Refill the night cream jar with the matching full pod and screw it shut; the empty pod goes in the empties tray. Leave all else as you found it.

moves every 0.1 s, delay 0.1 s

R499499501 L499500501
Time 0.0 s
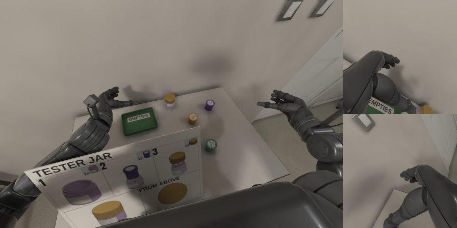C554 R593588332443529576581510557096t515488623i521606624m504606625r487607622l472604602e601610213 L454594340557536574579501439096t515512623i521394624m504394625r487393622l472396602e388606247

Lm500502500
Li498500500m500519499r500511501l500502501
Li496500500m500544485r500542494l502524507
Li495500500m502554462r502563467l506554496
Lm502540457r503550448l507560468
Li498500500m502517470l505537455
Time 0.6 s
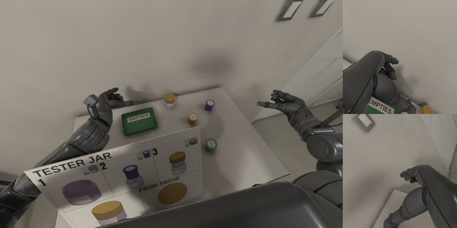C554 R593588332443529577581510557096t515488623i521606624m504606625r487607622l472604602e601611213 L454594340557536574579501439076t515512623i517395624m505448598r489451601l476439605e388606247

Ll501510466
Lm500501494l500500486
Lm500500495r500499495l500499494
Rm500498500
Ri498500500m500481499r500489501l500498501 Lr500500498
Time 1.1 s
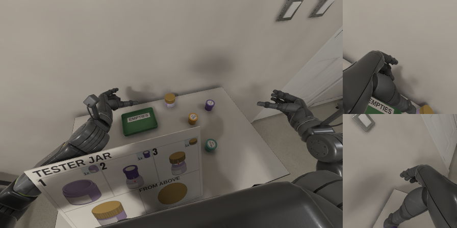C554 R593588332443529577581510557096t515488623i521606624m504606625r487607622l472604602e601611213 L454594340557536574579501439072t515512623i515395624m506457575r490460568l478461561e388606247

Ri496500500m500456485r500458494l502476507 Lr500500499
Ri495500500m502445462r502437467l506446496
Rm502460457r503451448l507440468
Ri498500500m502484470l505463455
Rm501496488l501490466
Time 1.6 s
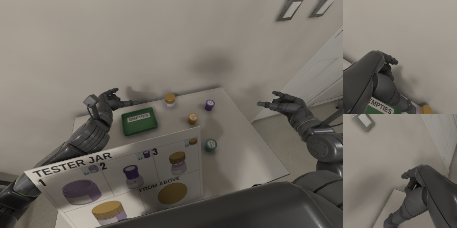C554 R593588332443529577581510557071t515488623i516604624m506545585r490540580l478541586e601611213 L454594340557536574579501439072t515512623i515394624m506457574r490460566l479461560e388606247

Rm500499494l500500486
Ri500499500m500500495r500500495l500501494
R498494502t500506501i500494501 L501500503500502501500t500494502i500505502
R495484505499498499500t500511501i500491501 L503500507501506502500t500489501i500511501
R488472511499495498500t500508501i500491501 L504500511502509504500t500489501i500511501
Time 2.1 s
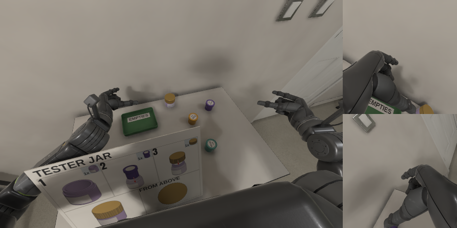C554 R593586333442529576581510557066t515491624i515601625m506544574r490540567l479539560e601611213 L455594341558536573578502437067t515509624i515398625m506457574r490460566l479461560e388606247

R480462518499493498500t500506500 L504501513503512506500t500489500i500511500
R470464526499491498500t500505501i500494501 L504501512503514508500t500496501i500505501
R461476534498489497500t500512501i500488501m500500498r500500498l500500498e537473557 L503501511502515510500t500482500i500519500m500500498r500499498l500500498
R455496537498488496500t500501500i499500500m500500501r500501500l501500500e529472551 L503499509501517512500t500497500i500502500m500500501r500499500l501500500
R455516535498487495500m500500501 L502497507501518515500t500489499i500510499m500500499r500500499l500500499
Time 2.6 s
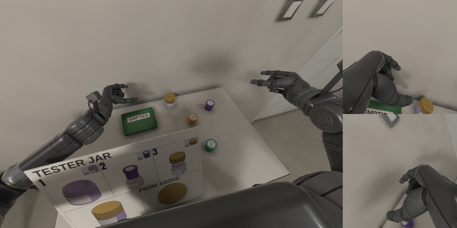C554 R578572345433534566572508569045t515505625i515587626m506544573r490540565l478539559e618602235 L458594346568543559559515421037t515490625i515419626m506457573r490459565l478461559e382599248

R457531531498485495500r500500501l500500501 L501495505501518518500t500506499i500493499m500500501r500500501l500500501
R460540527498484495500 L501493503501518522500i500494499
R462546523499484495500 L502490501502518525500i500492500r500500501
R464548520499485495500 L504489499503517527500e491457517
R463550518499485495500 L505488498505517528500e494458517
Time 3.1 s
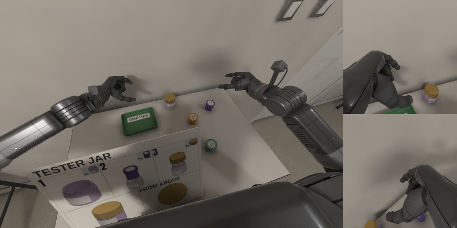C554 R558588358422542547553505584052t515501625i515593626m506544574r490540566l479539560e624594253 L459593347565564540526531409044t515494624i515412625m506457574r490459566l478461560e375581254

R463550517500484495500 L505487498506517529500
R461548514500485496500 L505487496507518528500
R458546513501486496500 L505486495509519527500
R454543511501488496500 L504485494509519525500
R452539510501489496500 L503484493509520524500
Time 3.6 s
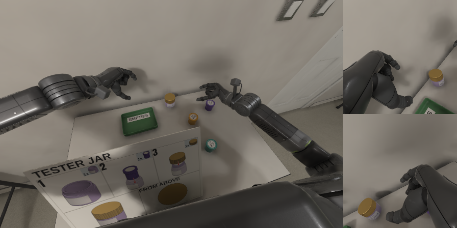C554 R538614365416549524529502596052t515501625i515593626m506544574r490540566l479539560e618598267 L461587345537587534477544413045t515495624i515411625m506457574r490460566l478461560e373561261

R454531508501491497500 L501483492510522524500
R459522506501493498500 L500481492511524523500
R468515503500496499500 L499478492511524522500
R479509501500498499500 L498477492512524521500
R488504500 L499478492513523518500
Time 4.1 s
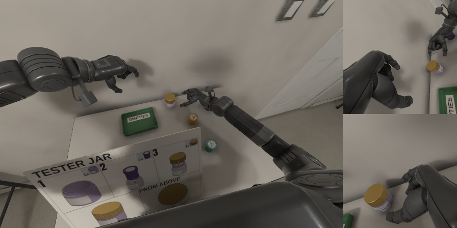C554 R516630369416553512515501599052t515501625i515593626m506544574r490540566l479539560e604608278 L461577342511590542426536444045t515495624i515411625m506457574r490460566l478461560e374546262

L499479493513521515500
L498485495510514510500e499492496
L499492497e499495496
L500498499501502501500e500498499
hold
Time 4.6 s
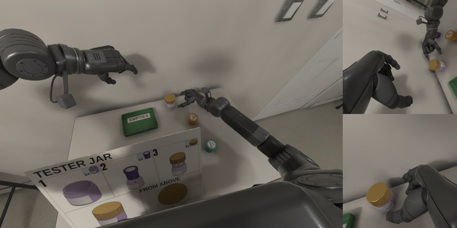C554 R514631370416553512514500599052t515501625i515593626m506544574r490540566l479539560e601609279 L460570340507584554409527470045t515495624i515411625m506457574r490460566l478461560e373540260

R500499500
L500499499
hold
L500499498
R500498499 L500498498
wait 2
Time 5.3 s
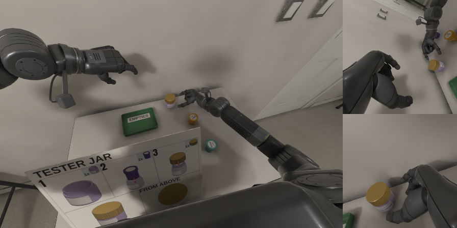C554 R514631370416553512514500599052t515501625i515593626m506544574r490540566l479539560e601609279 L460570340507584554408527471045t515495624i515411625m506457574r490460566l478461560e373540260

R499500499
R491503499t500504500i501496500
R482507500
R476509502
R475509503t500508500i500492500m500500499r500500499l500500499
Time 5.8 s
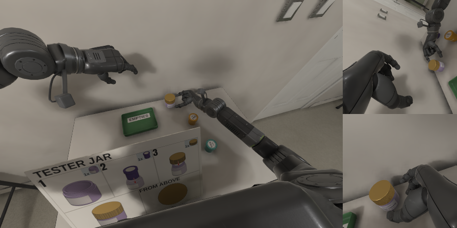C554 R509633370416553512514500599047t515504625i515589626m506544574r490540566l479539560e598612279 L460570340507584554408527470045t515495624i515411625m506457574r490460566l478461560e373540260

R481507502t500501500i500499500m500499500r499500500l501500500
R488504500t500508500i500492500m500500499r500500499l500500499
R494502500t500497500i500503500m500500501r500500501l501500500
hold
hold
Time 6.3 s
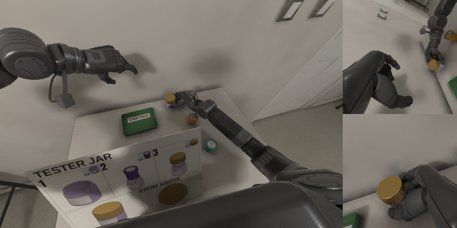C554 R502636371416553512514500599038t515510625i515583626m506544574r490540566l479539559e590616281 L460570340507584554408527470045t515495624i515411625m506457574r490460566l478461560e373540260

hold
Rt500502500i500498500m500500499
R501499499500499500500t500504500i500496500r500500499
hold
R501498500500499500500t500504500i500496500
R500499500500498500500t500503500i500496500
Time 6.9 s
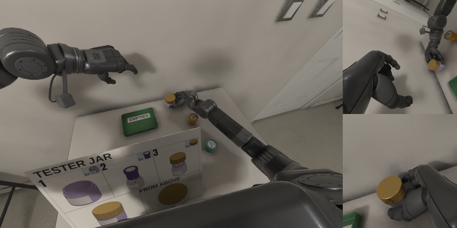C554 R502636371416553511513500599039t515509625i515584626m506544574r490540566l479539559e590616281 L460570340507584554408527471045t515495624i515411625m506457574r490460566l478461560e373540260

Rt500503500i500496500
R500499499500499500500t500503500i500496500
R500499499500499500500t500499500i500499500
Rt500509499i500490499m500500499r500500499l500500499 L500499498
R501498500500499500500t501519498i501481497m500500497r500500497l500500497
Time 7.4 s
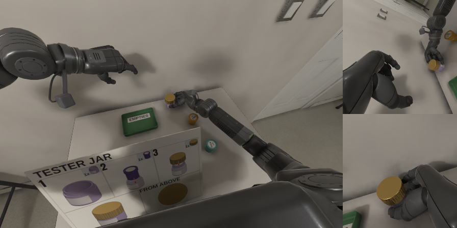C554 R502636371416553509511500599036t515511625i515581626m506544574r490540566l479539559e591614282 L460570340507584554408527470045t515495624i515411625m506457574r490460566l478461560e373540260

R500495499t501526495i502475494 L500499499
R501490499m500500497r500500497l501500497
R503482497501501500500t502528494i503473494m500500497r500500497
R507476493501502500500m500500497r500500497l500500498
R517470483m500500497r500500497l500500498
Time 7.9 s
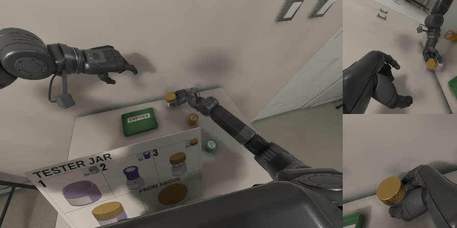C554 R502633371416553509511500599033t514513624i514578625m506544570r490540562l479539556e592614283 L460570340507584554408527470045t515495624i515411625m506457574r490460566l478461560e373540260

R526466474i504473494m500500497r500500497l500500498
R532466470500501500500e539481481
R531469470m500500497r500501498l500501498
R525475475
R517482482500500501500
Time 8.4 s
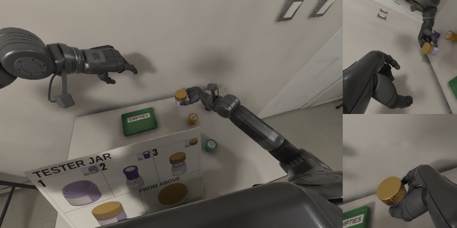C554 R516615358416554512514500599032t514514624i514578625m506544565r491540558l479540552e607607274 L460569340507584554408527471045t515495624i515411625m506457574r490460566l478461560e373540260

R509490490m500501498r499501499l500501499
hold
R500498500500500500500
Rt502527495r500502499l500501500
hold
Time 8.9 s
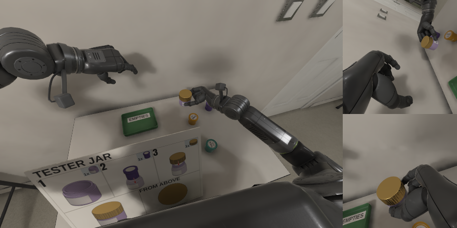C554 R520612354416553512514500599033t514514624i514579625m506545562r490541557l478541551e613603270 L460569340507584554408527470045t515495624i515411625m506457574r490460566l478461560e373540260

B500499499
B499493494
R500499499 B497480483
B494466472
B492455462
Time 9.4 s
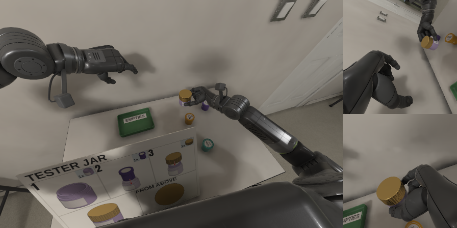C554 R521612354416554512514500599033t514513624i514578625m506545562r490543556l478542551e613603272 L461570340508584554409528471045t515495624i515411625m506457574r490460566l478461560e374540259

B491447455
B490443451
B490444452
B491449456
B492457463
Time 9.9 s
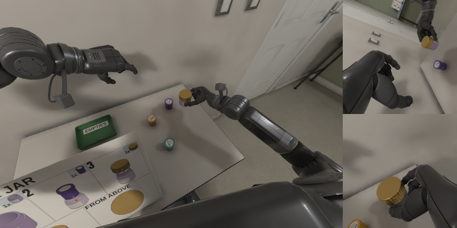C554 R520612354416553512514500599033t514513624i514578625m506545562r490543556l478542551e612603270 L460569339507584554408527471045t515495624i515411625m506457574r490460566l478461560e372540259

B494468472
B497481484
hold
hold
hold
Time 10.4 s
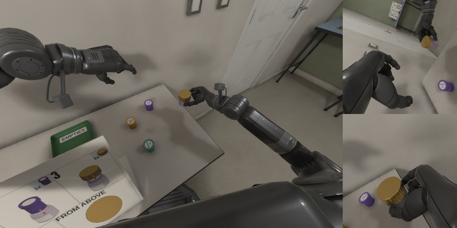C554 R519612354416553512514500599033t514513624i514578625m506545562r490543556l478542551e611603271 L459569339507584554408527470045t515495624i515411625m506457574r490460566l478461560e371540259

hold
hold
hold
hold
hold
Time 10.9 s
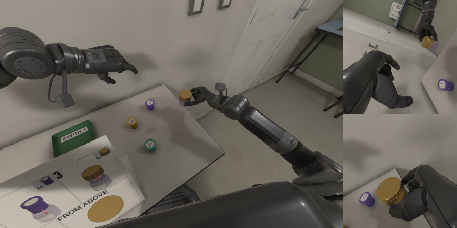C554 R520612354416553512514500599033t514513624i514578625m506545562r490543556l478542551e612603270 L460569340507584554408527471045t515495624i515411625m506457574r490460566l478461560e373540260

hold
R490502495 L508503502498508500500
R480507490500501500500 L517507506497518500500
R468514484500502500500 L522512508495527500500e516530531
R461517481500503500500 L521516507493533500500
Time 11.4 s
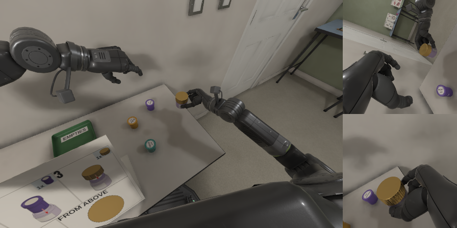C554 R514614352416553513515500599033t514513624i514578625m506545562r490543556l478542551e609607270 L465572341516586549404526485045t515495624i515411625m506457574r490460566l478461560e375542264

R453520477500503500500 L520520504492539501500
R448522475500504500500 L519522502492544502500
R448523474500504500500 L517524499493545504500
R453523476500503500500e451525476 L514525497494545506500e557505543
R465521481500502500500e465515480 L511525496495545509500e563497540
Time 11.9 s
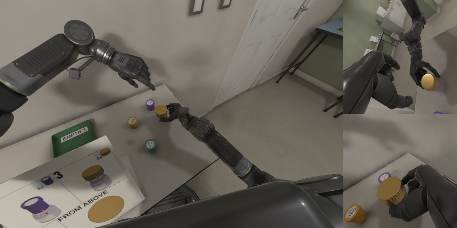C554 R489626340417553518521500598033t514513624i514578625m506545562r490543556l478542551e584626260 L476584341537592515418525551045t515495624i515411625m506457574r490460566l478461560e394557286

R478518487e477509483 L509527495497545511500e568491535
R490514494501501500500e489504489 L507528494500544512500e567490527
R497511497 L505528493503544513500e563492519
R500507498 L503531493506544514500e556488512
R500504499 L501534493509544513500e545486507
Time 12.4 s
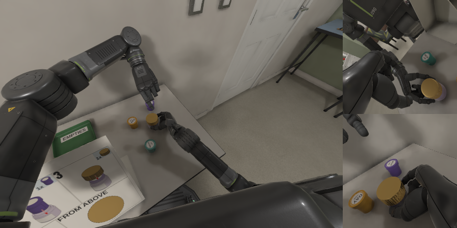C554 R481635335418553520523499597033t514513624i514578625m506545562r490543556l478542551e573631253 L479599337520597489477516596045t515495624i515411625m506457574r490460566l478461560e427555302

R500501499 L498533494510539511500e528494503
L498533495510534508500e516506502
L499529497508526505500e507512500
R499500500500500500500 L499521498506517503500
L499511499503508502500
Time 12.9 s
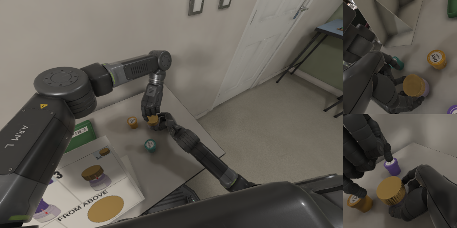C554 R481636336418553520523499597033t515513624i514578625m506545562r490543556l478542551e573631252 L478616336501600498535502594045t515495624i515411625m506457574r490460566l478461560e441555304

hold
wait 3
Rt500528494
L499499500
hold
hold
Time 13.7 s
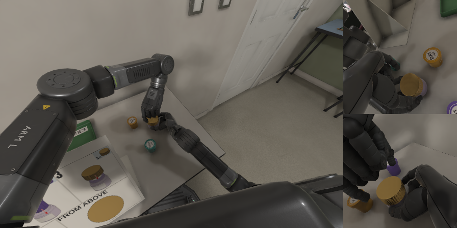C554 R481636336417553520523500597033t515513624i514578625m506545562r490543556l478542551e573631252 L478618336500600500539501592045t515495624i515411625m506457574r490460566l478461560e441556304

L500507500
L500514501t500501500i500499500
L500517500e502517498
L499515500
L499512499
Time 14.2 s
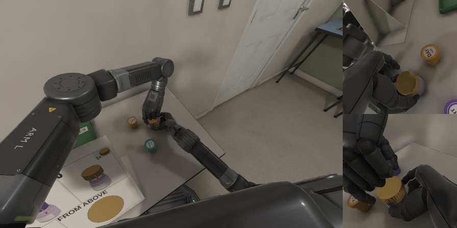C554 R481636336417553520523500597033t515513624i514578625m506545562r490543556l478542551e573631252 L478623336500600499539501592047t515495624i515411625m506457574r490460566l478461560e442560303

L500508499
L500504499
hold
hold
Rt499530493i504471493 L499499499t500497500i500503500
Rt500531493i505470492 L498499498t500494500i500505500
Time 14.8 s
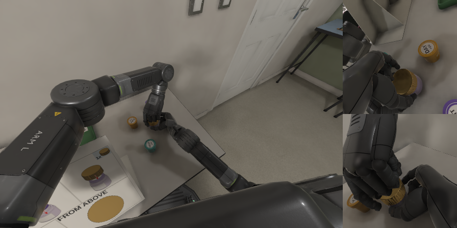C554 R481636336417553520523500597033t515513624i514578625m506545562r490543556l478542551e573631252 L478627336500600500539501592047t515496624i515411625m506457574r490460566l478461560e443563303

Ri504469492 L499499498500499500500i500505500
L499499499t500495500i500505500
L499499499500499500500t500496500i500505500
L499499499500498500500t500501500i500505500
Lt500501500i500505500
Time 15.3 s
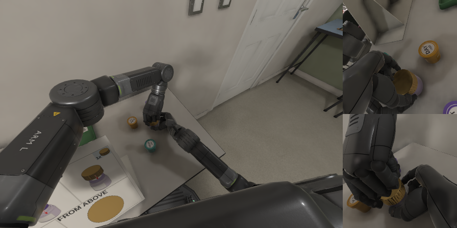C554 R481636336417553519523500597033t515513624i515578625m506545562r490543556l478542551e573631253 L478627336500600500538501592038t515490624i515417625m506457574r490460566l478461560e442563303

Lt500499500i500501500
L499499500501499500500t501488500i501511499m500500499r500500499l500500499
L500499500501498500500t501476497i502522496m500500497r500500497l501500497
L500499500500493500500t502469494i503530492
L499499499500487499500m500500497r500500497l501499497
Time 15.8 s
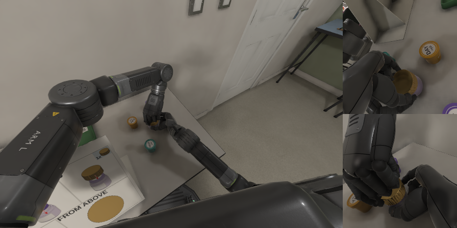C554 R481636336417553519523500597033t515513624i515578625m506545562r490543556l478542551e573631253 L478627336500600500536500593035t515489624i515421625m506457573r490460566l478461559e442563303

L499499499500480499500t503469493i503532491m500500497r500500497l501500497
L500499499500474500500i503531492m500500497r500500497l500500498
L501499499500464500500t508469494m500500497r500500497l500500498e479504497
L501499500500455500500
L500499500500449499500t510469494m500500497r500499497l500499498
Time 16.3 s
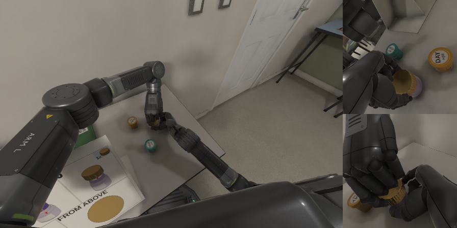C554 R481636336417553519522500597033t514514624i515578625m506545562r490543556l478542551e573631253 L478627336499600500495500600033t510487624i517422625m506457568r491460560l479460554e436565302

L500499500501445499500e448507486
L499499500501443500500m500500497l500499498
L499499500500444500500m500499498r499499498e446503477
L499499500500443499500
L499499500500445499500e455494476
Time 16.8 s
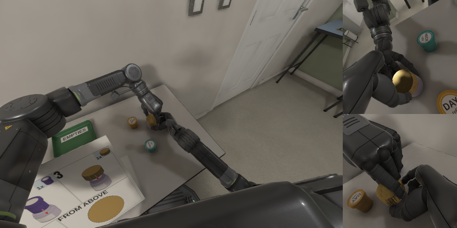C554 R481636336417553519523500597033t514514624i515578625m506545562r490543556l478542551e573631253 L479627336499600500415499552033t516488625i516422625m506456564r490459557l479459552e411569295

L499499499501451500500
L499499499501458500500e475478487
L499500500501461500500
L499500500500465500500
L500500499500468500500e496477499
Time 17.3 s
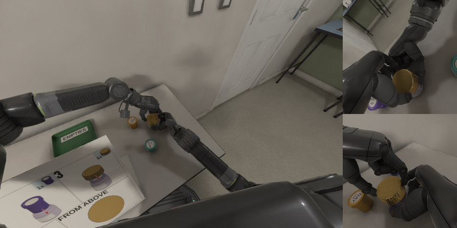C554 R481636336417553519523500597033t514514624i515578625m506545562r490543556l478542551e573631253 L479627337500600500405500469034t516488625i516422625m506456563r490458556l478459551e395561286

L500500499500469500500
L500500499500467501500
L500500499500463501500
L500500499500460500500
L500499500500454500500
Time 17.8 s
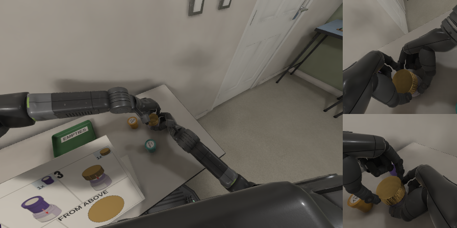C554 R481636336417553519523500597033t514513624i515578625m506545562r490543556l478542551e573631253 L478627337500600500439500421034t516488625i516422625m506456563r490458556l478459551e394557286

L500499500500448500500e526518516
L500499500500445501500
L500499500500444501500t502468493m500499499r500498499l500499499
L500499500500443501500e547517520
L500499499499443501500e549513518
